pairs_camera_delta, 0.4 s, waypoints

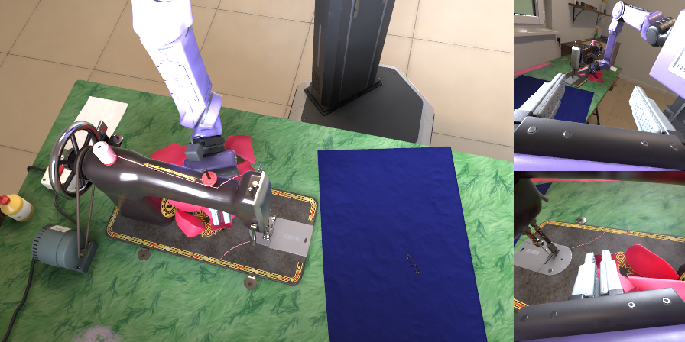R -68 88 865, 18 98 6, -98 18 1, 10. L 549 -215 609, -98 17 9, -12 -91 40, 94. Camera 839, -9 -41 -91

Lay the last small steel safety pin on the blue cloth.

R: position x=+0 y=+0 z=-1 rotation rx=-0.2 ry=+0.0 rz=+0.0 grip=-4 | L: position x=+0 y=+0 z=+0
